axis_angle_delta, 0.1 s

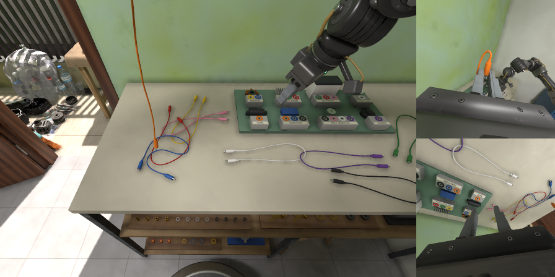R 539 -203 221, 26 22 -94, -66 75 0, 36. L 500 119 535, 50 -86 0, -86 -50 0, 11. Base. Camera 127 0 535, 64 0 -77, 0 -100 0

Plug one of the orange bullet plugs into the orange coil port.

left position: 0.0 0.0 0.0; gripper: 0.0
base: 0.0 0.0 0.0
